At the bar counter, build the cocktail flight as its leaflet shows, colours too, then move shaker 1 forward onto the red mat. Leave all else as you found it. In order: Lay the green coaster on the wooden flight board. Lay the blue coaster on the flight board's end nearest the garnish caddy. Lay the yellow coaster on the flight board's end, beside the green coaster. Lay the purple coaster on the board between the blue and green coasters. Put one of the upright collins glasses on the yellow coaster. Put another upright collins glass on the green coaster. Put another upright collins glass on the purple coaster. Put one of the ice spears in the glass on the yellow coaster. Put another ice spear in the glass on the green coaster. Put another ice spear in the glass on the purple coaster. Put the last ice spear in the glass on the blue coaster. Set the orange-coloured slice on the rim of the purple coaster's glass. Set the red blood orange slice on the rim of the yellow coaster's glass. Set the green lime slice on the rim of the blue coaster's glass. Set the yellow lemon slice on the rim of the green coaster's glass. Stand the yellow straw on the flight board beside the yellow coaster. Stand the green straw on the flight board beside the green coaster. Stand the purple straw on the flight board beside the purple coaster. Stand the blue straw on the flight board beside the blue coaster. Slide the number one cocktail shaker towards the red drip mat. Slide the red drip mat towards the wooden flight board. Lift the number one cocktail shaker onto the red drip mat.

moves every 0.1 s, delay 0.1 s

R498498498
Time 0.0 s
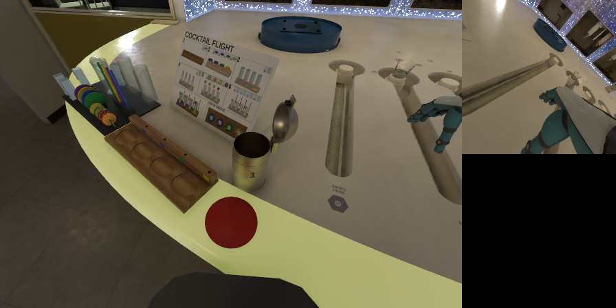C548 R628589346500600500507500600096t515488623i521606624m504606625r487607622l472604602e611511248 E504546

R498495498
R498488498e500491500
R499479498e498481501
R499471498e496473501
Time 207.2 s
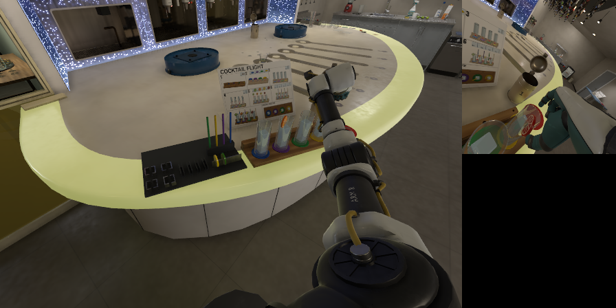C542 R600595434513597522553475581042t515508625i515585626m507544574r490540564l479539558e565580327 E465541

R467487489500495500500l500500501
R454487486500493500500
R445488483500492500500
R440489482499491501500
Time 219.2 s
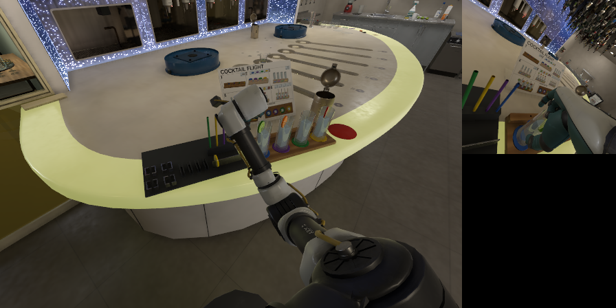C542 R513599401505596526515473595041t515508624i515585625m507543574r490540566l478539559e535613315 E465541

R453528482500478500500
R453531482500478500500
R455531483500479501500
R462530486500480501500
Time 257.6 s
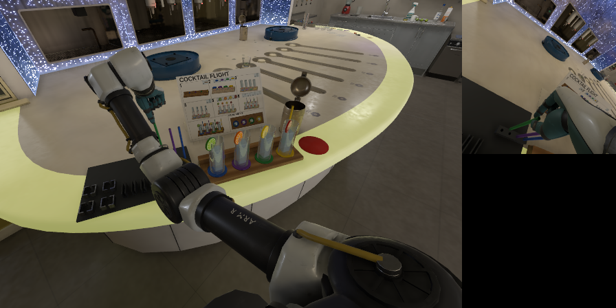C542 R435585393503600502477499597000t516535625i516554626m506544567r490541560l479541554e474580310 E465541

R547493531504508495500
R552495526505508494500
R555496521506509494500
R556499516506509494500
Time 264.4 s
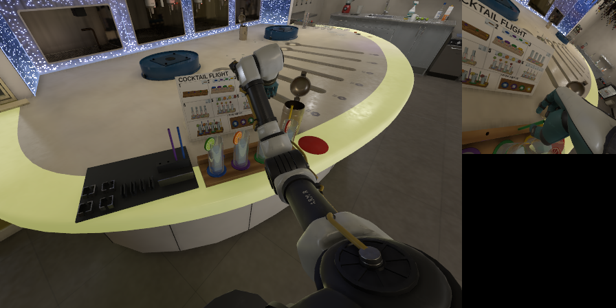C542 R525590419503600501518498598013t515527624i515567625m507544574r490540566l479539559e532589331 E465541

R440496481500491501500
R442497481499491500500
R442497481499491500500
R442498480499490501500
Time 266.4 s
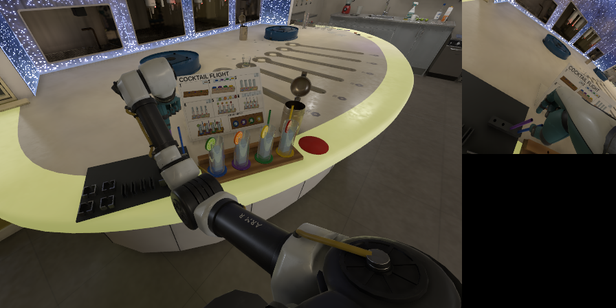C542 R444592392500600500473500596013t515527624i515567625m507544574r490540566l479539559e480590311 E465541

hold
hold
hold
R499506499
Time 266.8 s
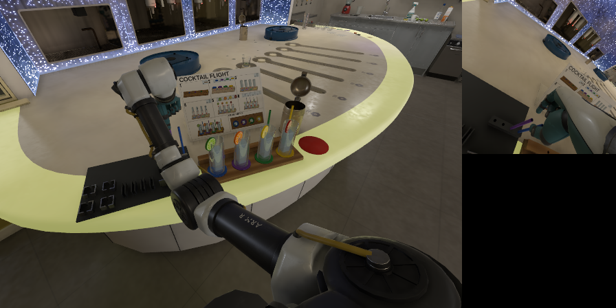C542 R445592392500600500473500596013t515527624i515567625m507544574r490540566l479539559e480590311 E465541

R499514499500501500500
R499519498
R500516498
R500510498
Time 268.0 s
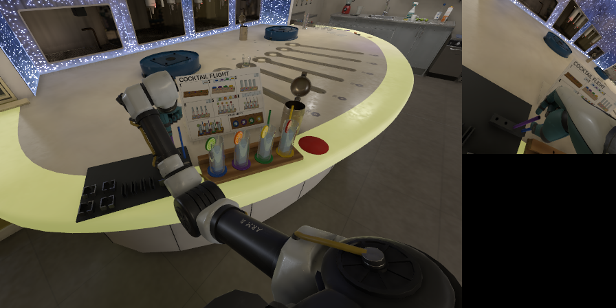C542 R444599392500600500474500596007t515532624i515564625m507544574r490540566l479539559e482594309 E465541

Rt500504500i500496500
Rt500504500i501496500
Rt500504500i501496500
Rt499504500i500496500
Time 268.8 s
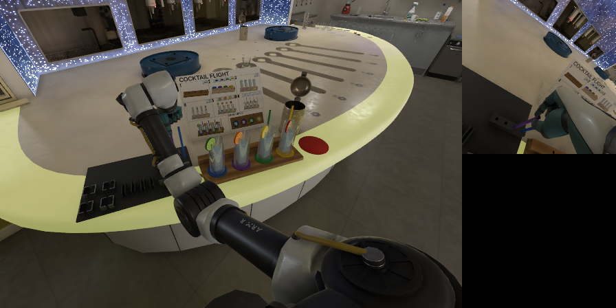C542 R444599392500600500474500596000t515538624i516557625m507544574r490540565l479539559e482594309 E465541

Rt501508498i501493498m500500497r500500497l501501497
Rm500500497r500500497
Rm500500497l500500498
Rm500500497r500500497l500500498
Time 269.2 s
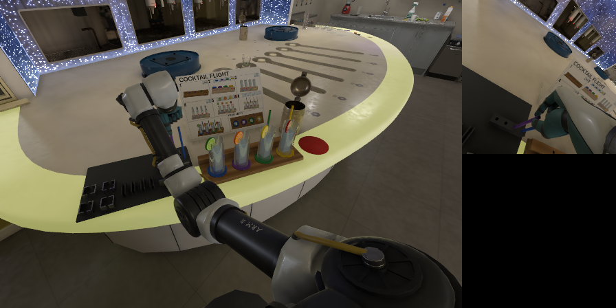C542 R444599392500600500474500596000t515538624i516557625m507544570r491540561l479540555e482594309 E465541

R500496498t501508497m500500497l500500498
R500487498m500500497r499501497l500501498
R499476499
R499469499m500500497l500501499
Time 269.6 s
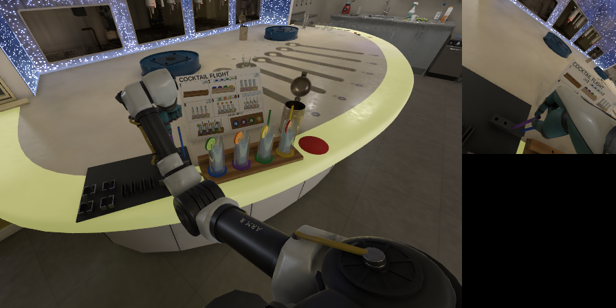C542 R444597392500600500474500596000t515539624i516557625m507544566r490541558l479540552e481593310 E465541

R500468499r500501499l500501499
R501475503501502499500
R503483509502504497500
R510490519504508494500m500501499r500501499
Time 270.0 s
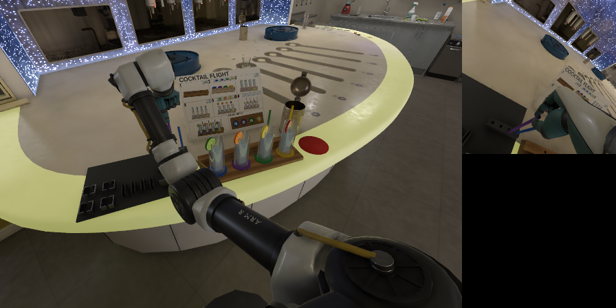C542 R445587394501600501475499597000t515539624i516557625m507544564r490541557l478541551e480586313 E465541

R519492527506511492500
R531495528508513491500
R541497523508514490500
R550499514508515490500
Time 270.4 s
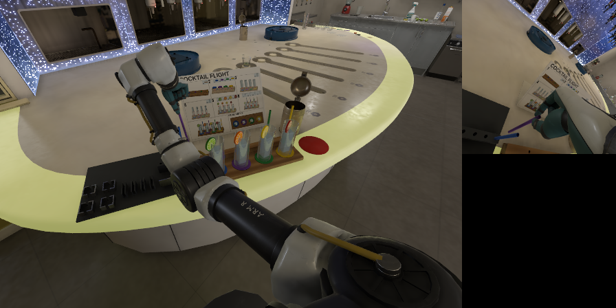C542 R454585404512599508490494599000t515539624i516557625m507545563r490542556l478541551e481581316 E465541

R555501508508515490500
R558503502508514491500
R558504500507512491500
R556504499506511492500
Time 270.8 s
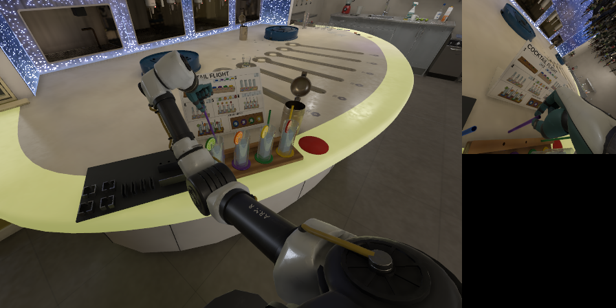C542 R476586408527595514508483598000t515539624i516557625m507546563r490542556l478541551e488588318 E465541

R552504499505510493500
R542504499504508494500
R530504499503506495500
R515508499
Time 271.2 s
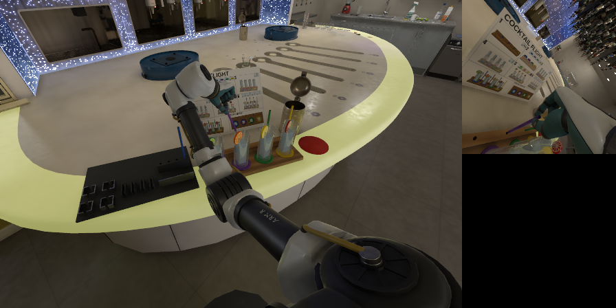C542 R496588408537592516518476595000t515539624i516557625m507545563r490542556l478541551e497597319 E465541

R506510498501502499500
R500508498
hold
hold
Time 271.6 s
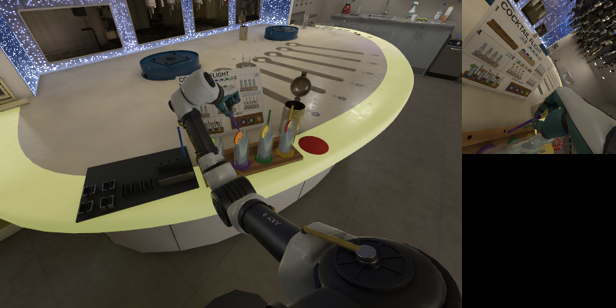C542 R498592408538591516520475595000t515539624i516557625m507546563r490542556l478541551e500600318 E465541

hold
hold
hold
hold
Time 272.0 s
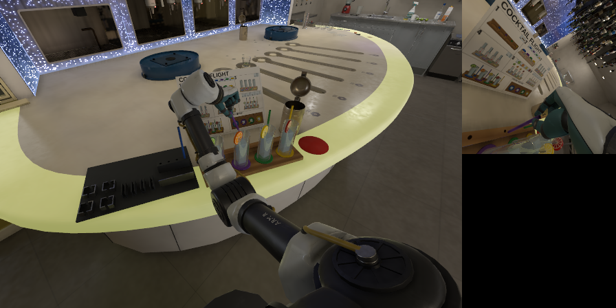C542 R498592408538591516520475595000t515539624i516557625m507545563r490542556l478541551e500600318 E465541

R499501497502499498500
R497505495504498497500
R494506494504498498500
R492504495
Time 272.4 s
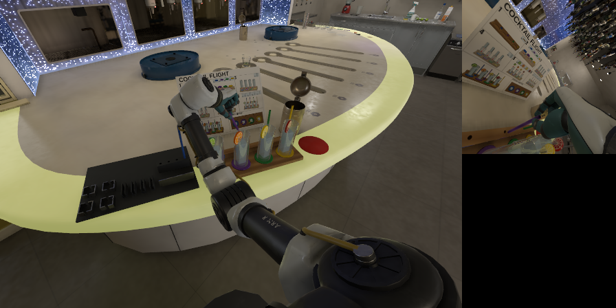C542 R498593407540589519518472594000t515539624i516557625m507546563r490542556l478541551e500602316 E465541

R491502496
R492502496500500501500t501507498i501492497r500501500
R502498499498500504500
R513494503497500509500
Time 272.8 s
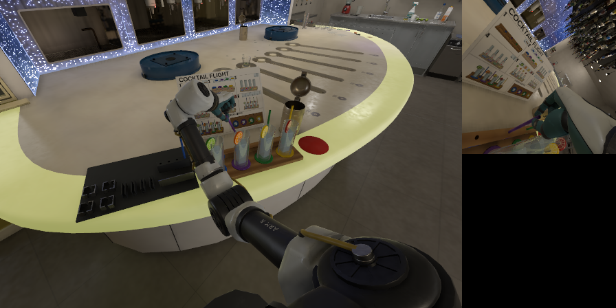C542 R495595406539590520517471594000t515539624i516557625m507546563r490543556l478541551e499604314 E465541

R521492507496501512500
R522494507495501513500
R515496504496500509500
hold
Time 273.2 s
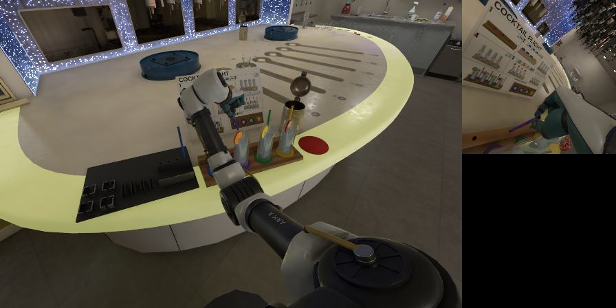C542 R502594409526596515522479595000t515538624i516557625m507546563r490543556l478541551e505601319 E465541

hold
R498497498
hold
R506497501499500503500
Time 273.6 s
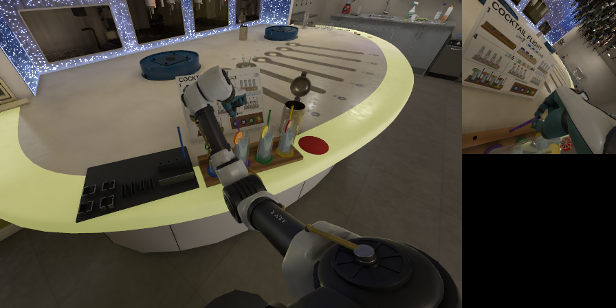C542 R502593409524596514522481596000t515538624i516557625m507546563r490543556l478541551e507601321 E465541

R515497504497500509500
R523498507495500514500
R527501508495500515500
R523504507496500513500
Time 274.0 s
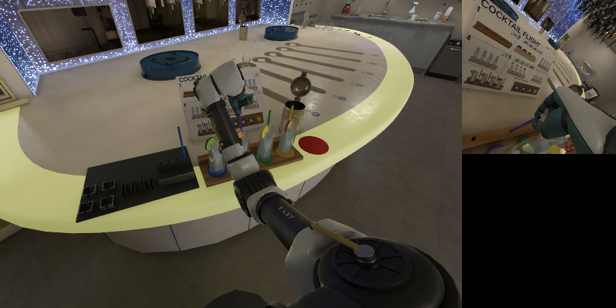C542 R508594411511599510524488596000t515538624i516557625m507546563r490543556l478541551e514599324 E465541

R513507503497500508500
R504508500
R500508498
R499505498
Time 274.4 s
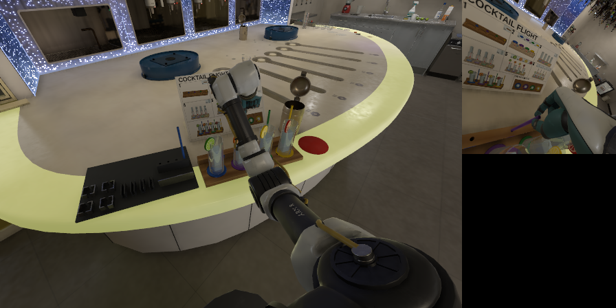C542 R512597413502600506525494597000t515538624i516557625m507545563r490543556l478541551e523599325 E465541

R500501499
hold
hold
hold
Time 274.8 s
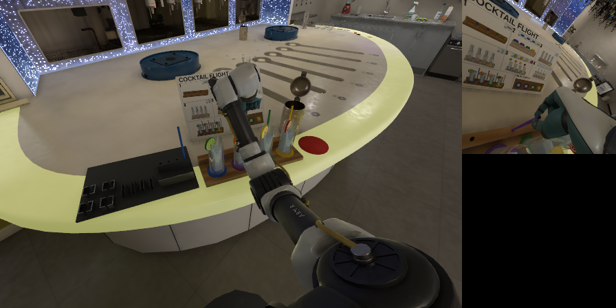C542 R512598413502600506525494597000t515538624i516556625m507546563r490543556l478541551e524600325 E465541

Rt502506498i501495498
Rt500502499i500498499
Rt500499500i500501500
Rt500497500i500503500
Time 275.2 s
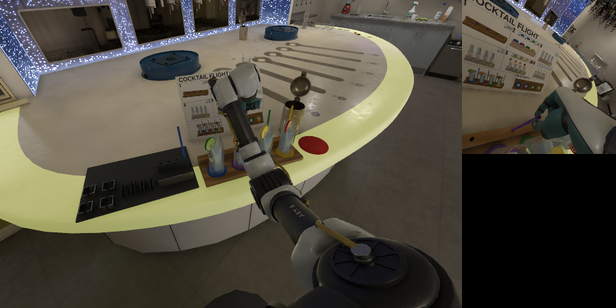C542 R512598413502600506525494597000t515538624i516557625m507545563r490543556l478541551e524600325 E465541

Rt500495500i499505500
Rt500490500i499509500m500498504r500499502l500499501
Rt500492500i499506500m500499504r500498506l500498505
Rm499499507r500499504l500499504
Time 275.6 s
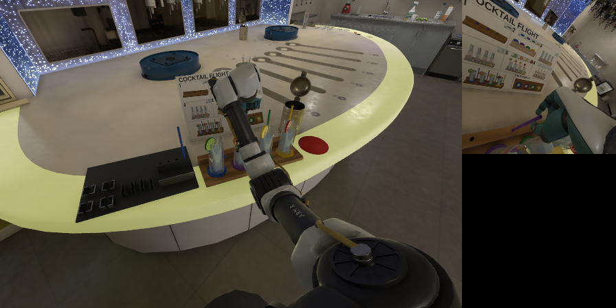C542 R512598413502600506525494597009t515530624i515565625m507544565r490542557l478541552e524600325 E465541

R500496498m499500504
R500487498m500500502r500500502l501500502
R499478498m500500502
R497477497500499500500l500500502
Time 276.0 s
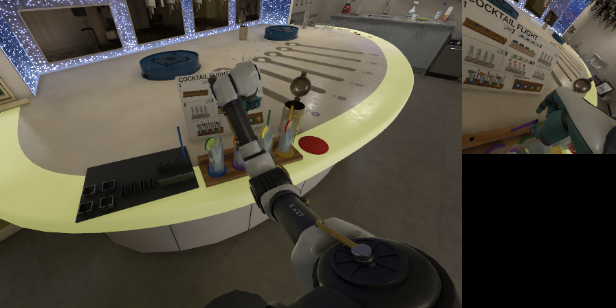C542 R512596413502600506525494597013t515527624i515567625m506544569r490541562l479540556e523599325 E465541

R491482496500497500500m500500502r500500502l500500502
R479487493499494500500m500500502
R465490489499491500500m500500502r500500502
R452492486499488500500m500500502l500500501
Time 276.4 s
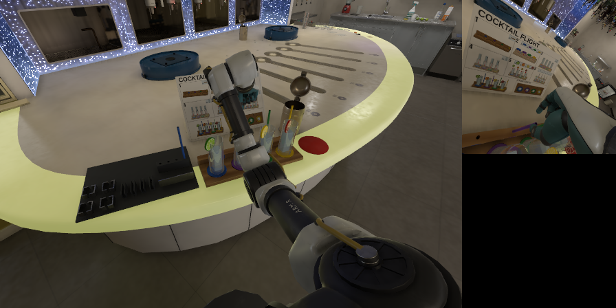C542 R507590411501600505519494598013t515527624i515567625m506543572r490541564l478540559e519596327 E465541

R444494484498487500500m500500502r500499501
R441494483498486500500r500499501
R441495482498486500500
R441496481499485500500
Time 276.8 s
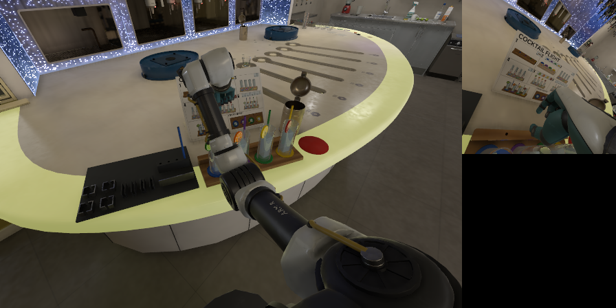C542 R485588406501600503502497600013t515527624i515567625m506543574r490540566l478540559e505594324 E465541

R441497481498485500500
R443498481498486501500
R447498481499488501500
R456500483499490501500
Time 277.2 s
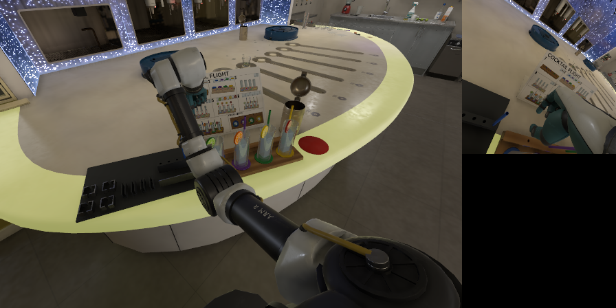C542 R463588399500600501482499598013t515527624i515567625m506543574r490540566l478540559e491591319 E465541

R469502487499493500500
R484507492500496500500
R494510496
R499508498
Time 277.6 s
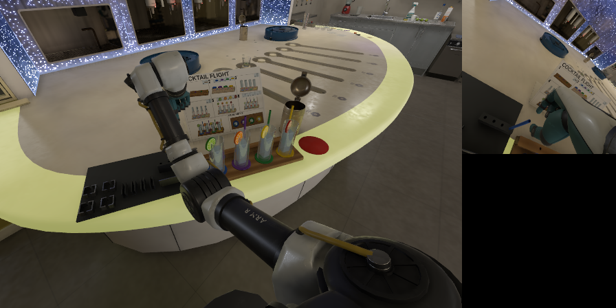C542 R452590395500600500474500596013t515527624i515567625m506543574r490540566l478540559e485589315 E465541

hold
R500499498
hold
hold
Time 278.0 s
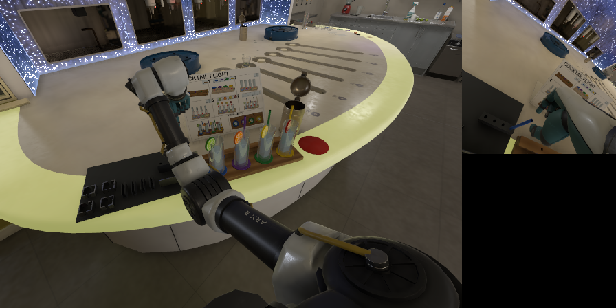C542 R452592395500600500474500596013t515527624i515567625m506543574r490540566l478540559e485591314 E465541

hold
hold
hold
R499506498
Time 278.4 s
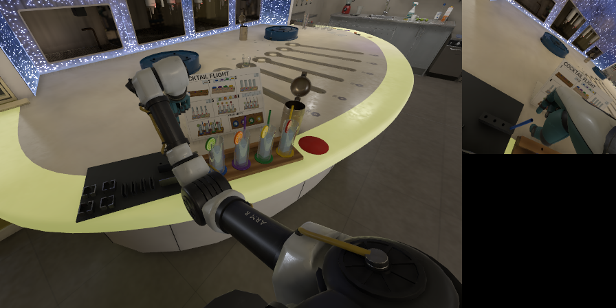C542 R452592395500600500474500596013t515527624i515567625m506543574r490540566l478540559e485591314 E465541

R499514498499499500500
R499519498
R500517499
R500510499
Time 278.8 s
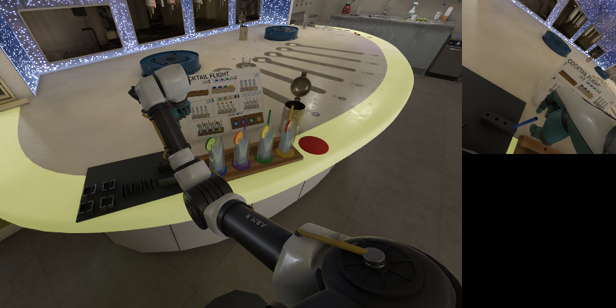C542 R452597395500600499473501596013t515527624i515567625m506543574r490540566l478540559e486594313 E465541

hold
R500498498
hold
hold
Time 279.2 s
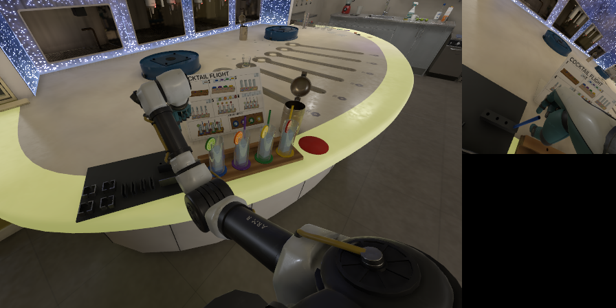C542 R452600395500600499473501596013t515527624i515567625m506543574r490540566l478540559e486595313 E465541

Rt500504500i500497500
hold
Ri500497500
Rt500503500i500496500
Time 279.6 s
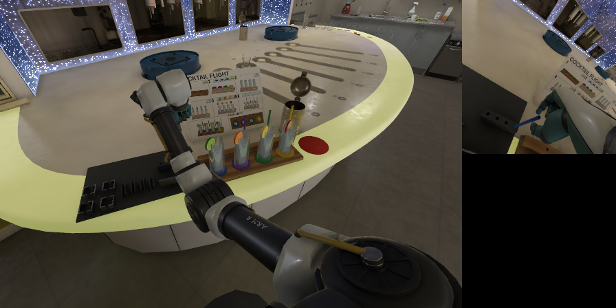C542 R452600395500600499473501596008t515531624i515564625m506543574r490540566l478540559e486595312 E465541

hold
Rt500503500i501496500
Rt500503500i501496500
Rt500503500
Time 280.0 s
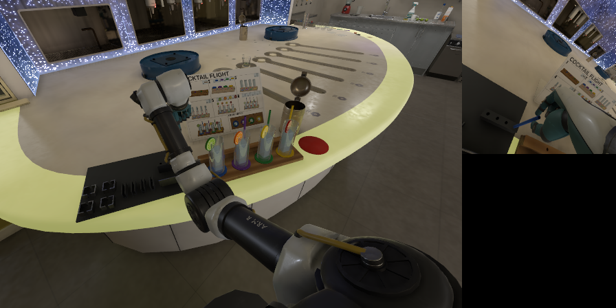C542 R452600395500600499473501596003t515534624i516560625m506543574r490540566l478540559e486595313 E465541

Rt500503500i500496500
Rt500503500i500496500
Rt500503500i500496500
Rt500503499i500497499
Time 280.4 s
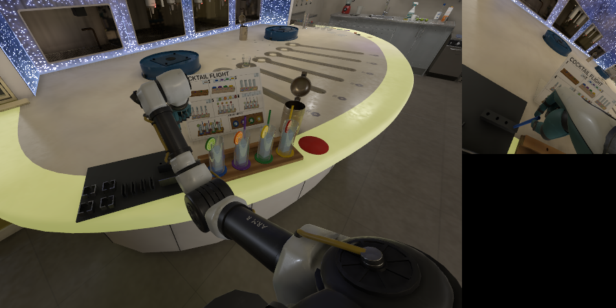C542 R452600395500600499473501596000t515536624i516557626m506543574r490540566l478540559e486595313 E465541

Rt500507497i501494497m500500497r500500497l501500498
Ri501493497
Rt501508498i501492498m500500497r500500497l501500497
Rm500500497r500500497
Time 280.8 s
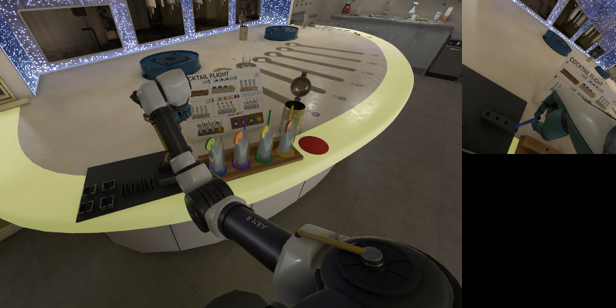C542 R452600395500600499473501596000t515537624i516556625m506543572r490540563l479540557e486595312 E465541

Rm500500497l500500498
Ri501493497m500500497r500500497l500500498
hold
R500497498m500500497r500500497l500501498
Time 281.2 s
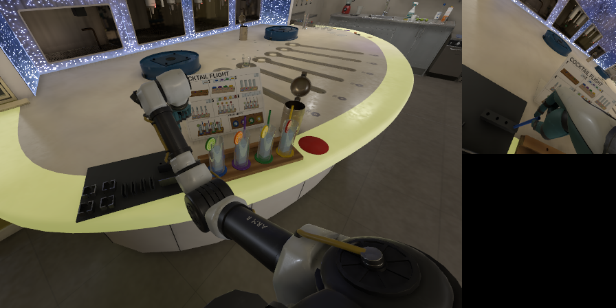C542 R452600395500600499473501596000t515537624i516555625m507543568r491540560l479540555e486595313 E465541

R500488498
R500477498m500500497r499501498l500501498
R499468499
R499468499
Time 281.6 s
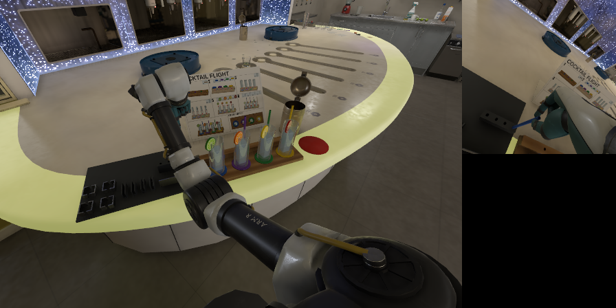C542 R452594395500600499473501596000t515537624i516555625m507544565r490541557l478541552e486593313 E465541

R500474498502502498500m500501498r500501499l500501499
R502482498503505496500
R506488499505509494500
R511488501506512492500m500501500r500502499
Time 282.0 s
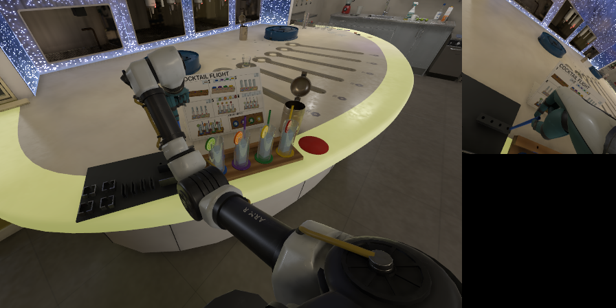C542 R452586395503600502477499597000t515537624i516555625m507545563r490541556l478542551e483588315 E465541

R517492502508514491500
R523495503508515490500
R528500503508515489500
R529503503508515489500
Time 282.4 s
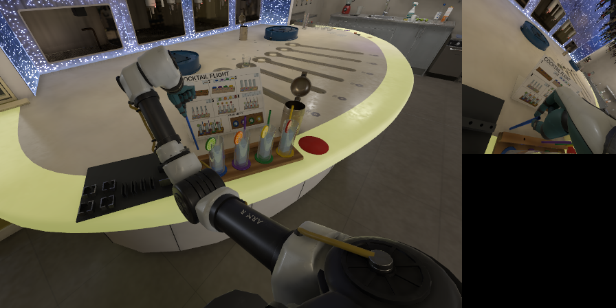C542 R461583397517598510495491599000t515537624i516556625m507545563r490543556l478542551e481588313 E465541

R528506502508515490500
R525509501508514490500
R518509499507512491500
R510509498505510493500
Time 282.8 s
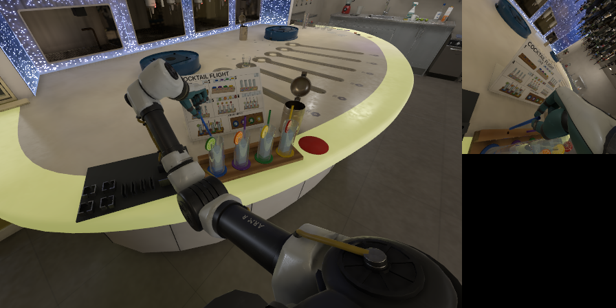C542 R472587399532593515513480597000t515537624i516556625m507545563r490543556l478542551e483592312 E465541

R504510498503507495500
R501512499
R500508499501501499500
hold
